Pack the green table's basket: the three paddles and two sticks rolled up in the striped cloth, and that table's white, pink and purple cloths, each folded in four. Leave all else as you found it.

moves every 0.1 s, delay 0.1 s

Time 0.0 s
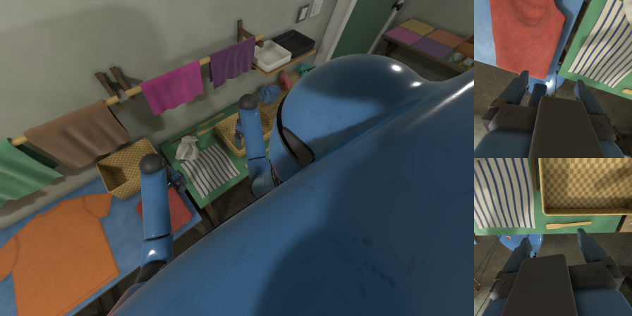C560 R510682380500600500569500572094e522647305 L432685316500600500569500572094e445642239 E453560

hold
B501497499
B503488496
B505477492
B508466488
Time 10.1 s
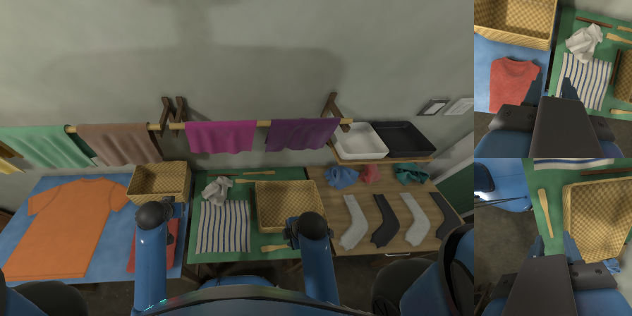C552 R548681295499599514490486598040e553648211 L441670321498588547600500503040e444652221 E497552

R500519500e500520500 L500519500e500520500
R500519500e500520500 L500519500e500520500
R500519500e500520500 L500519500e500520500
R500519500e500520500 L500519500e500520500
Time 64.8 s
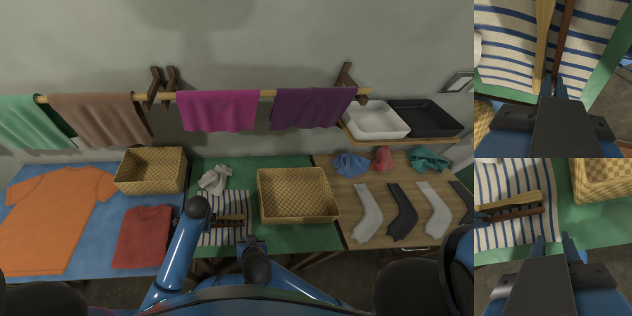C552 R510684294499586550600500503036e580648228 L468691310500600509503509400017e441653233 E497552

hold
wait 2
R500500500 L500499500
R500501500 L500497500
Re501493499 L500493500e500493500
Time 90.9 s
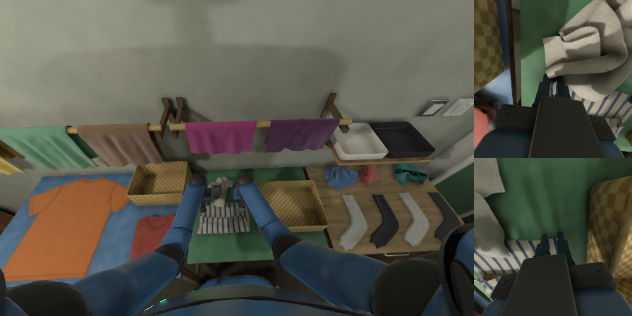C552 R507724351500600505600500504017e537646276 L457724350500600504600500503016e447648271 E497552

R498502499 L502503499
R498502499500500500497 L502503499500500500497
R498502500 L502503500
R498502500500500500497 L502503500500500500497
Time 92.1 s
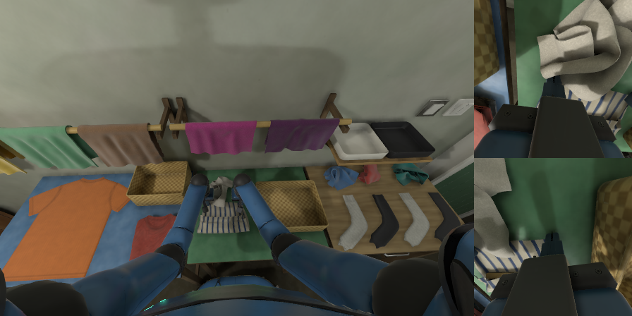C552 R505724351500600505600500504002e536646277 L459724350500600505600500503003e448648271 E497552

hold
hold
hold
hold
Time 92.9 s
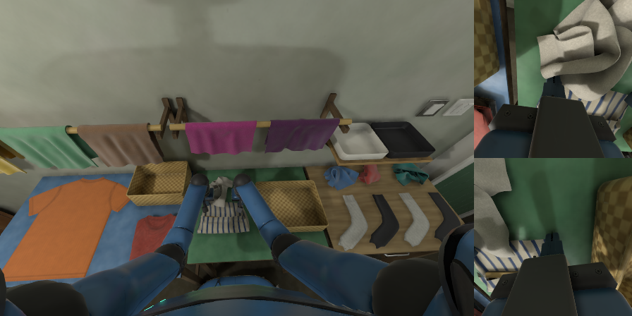C552 R505724350500600505600500504002e536646277 L459724350500600505600500503003e448648271 E497552

R501498494 L500498494502500500500
R501495493502500500500 L500496492503500500500
R501493492503500500500 L501494491503500500500
R501493491503501501500 L501494491503500500500
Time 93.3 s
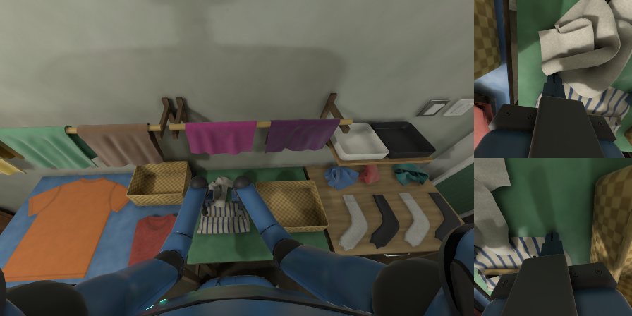C552 R505723347500600508600500504002e537648273 L459723347500600508600500503002e447649266 E497552

R500493492503500501500 L500493492504500500500
R500493492504500500500 L500493492504500500500
R500493491504500500500 L501493491503500500500
R500493491504500500500 L501492491503500500500
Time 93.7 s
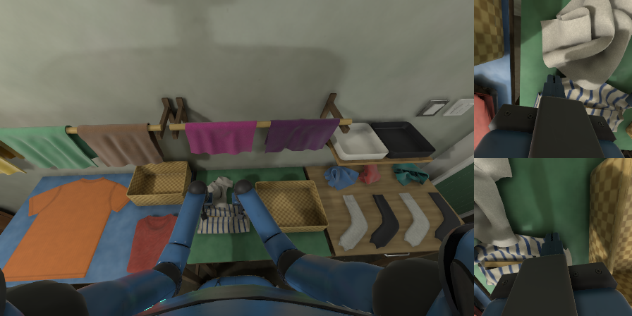C552 R505720344499599513600500503002e540650266 L459720344500599513600500503002e446651259 E497552

R501492492504500500500 L501492491504500500500
R501492491503500500500 L500492491504500500500
R501492491503500500500 L500492491504500500500
R500491491504500500500 L500491491504500500500
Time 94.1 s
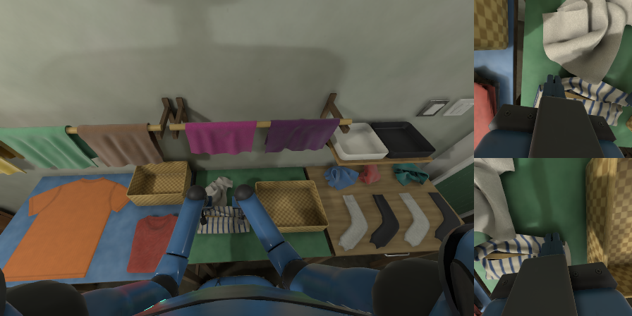C552 R505716340499598519600500503002e542652259 L460716340500598519600500503002e445653251 E497552

R500491491504500500500 L500491491503500501500
R501492491503500500500 L501492491503500501500
R501492491504500500500 L501492491504500500500
R500492490505500501500 L501492489505500500500
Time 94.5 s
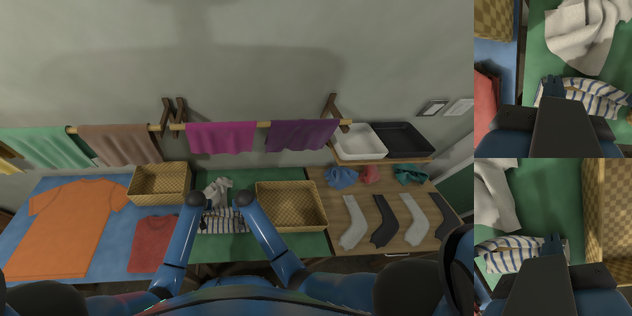C552 R506712336499597524600500503002e545653253 L460712336499597525600500503002e444654244 E497552

R500492489506500501500 L501492489506500500500
R501492489506500500500 L500492490506500500500
R501494491505500500500 L500494492505500500500
R500497495 L500497495
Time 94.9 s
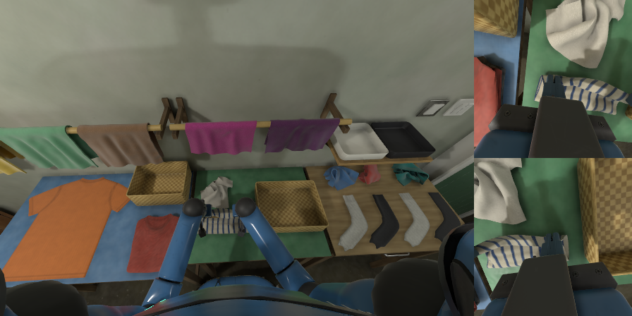C552 R506709332499594533600500503002e549654246 L460709331499594533600500503002e442654235 E497552

hold
hold
hold
hold
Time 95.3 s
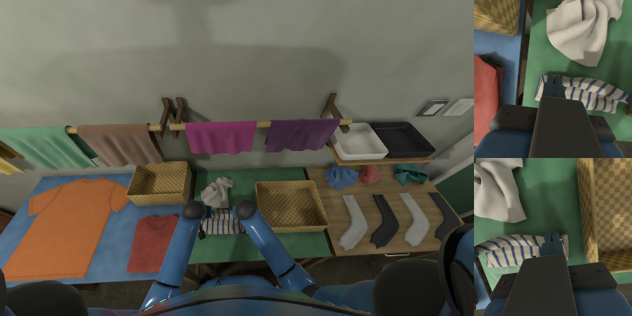C552 R506708331499594534600500503002e550654244 L460708330499594534600500503002e442653233 E497552

hold
hold
hold
hold
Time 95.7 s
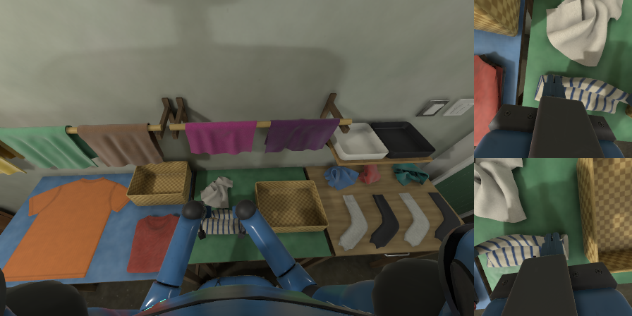C552 R506708331499594534600500503002e550654244 L460708331499594534600500503002e442654233 E497552

hold
R500498499501500500500 L500498498501500501500
R500497497502500500500 L500497496503500501500
R500496495503500500500 L501496495504500500500
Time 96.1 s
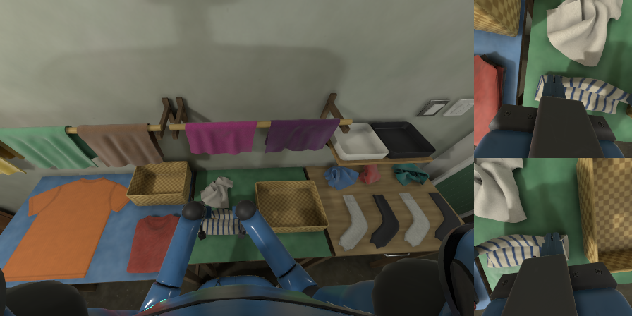C552 R506708330499594535600500503002e550654243 L460708330499594535600500503002e442653232 E497552

R500496494504500500500 L500496493503500500500
R500496494504500500500 L500495493504500500500
R501495494504500500500 L500495494504500500500
R501495495504500500500 L500495494504500501500
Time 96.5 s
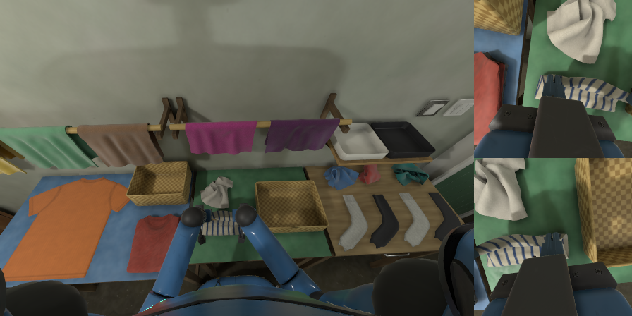C552 R506706328499592540600500503002e553654240 L460706327499591541600500503002e440653227 E497552

R500496496504500501500 L500496494504500501500
R500497496503500501500 L500497496503500500500
R500497497502500500500 L500498497
L500499498501500500500
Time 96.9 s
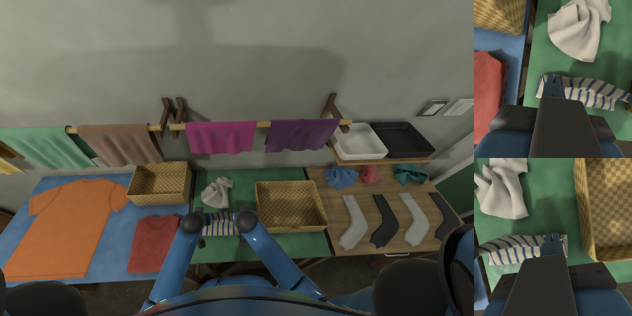C552 R506704326498589545600500503002e556653237 L460704325498589545600500503002e438652223 E497552

hold
hold
hold
hold
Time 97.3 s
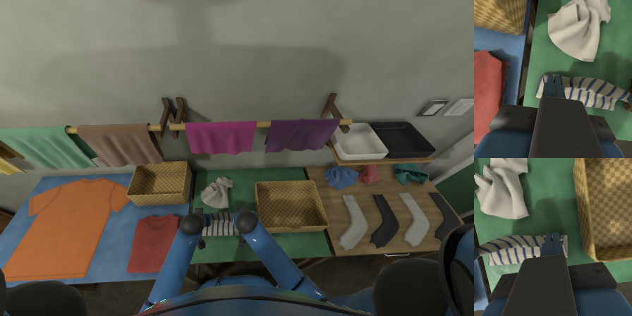C552 R506704326498589545600500503002e556653236 L460704325498589546600500503002e438652221 E497552

hold
hold
hold
hold
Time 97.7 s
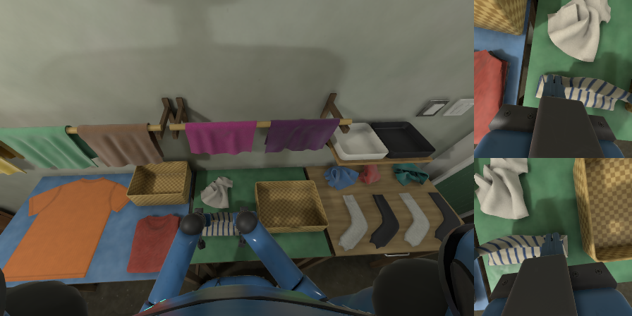C552 R506704326498589545600500503002e556653236 L460704325498589546600500503002e438652222 E497552

hold
R501501496502500500500 L501500497501500500500
R501502492503500500500 L501502493502500500500
R501503490503499500500 L500503490504500500500
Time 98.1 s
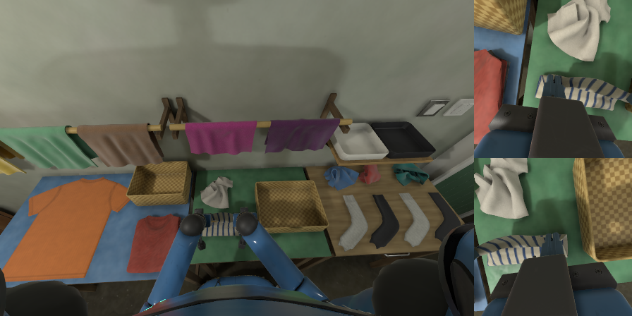C552 R506705325498588547600500503002e557653235 L460705324498588547600500504002e438652221 E497552

R501503489504499500500 L500503489504500500500
R500503488505500500500 L501503489504500500500
R500504490504500500500 L501503490504500500500
R501504491504500500500 L500504491504500500500
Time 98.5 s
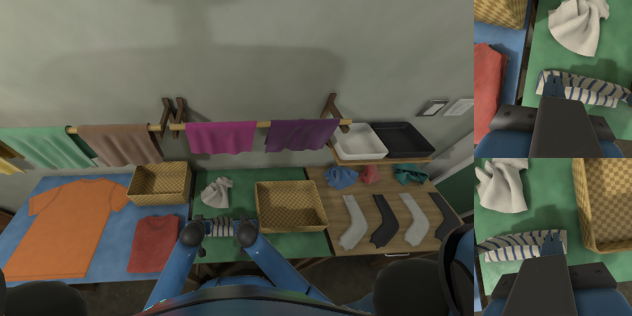C552 R506706320498585552600500504002e561652232 L460706320498585552600500503002e435650215 E497552

R501504491504500500500 L500504492504500500500
R500504492503500501500 L501504492503500500500
R500504493503500501500 L500504492503500500500
R501505493504500500500 L500505493504500501500
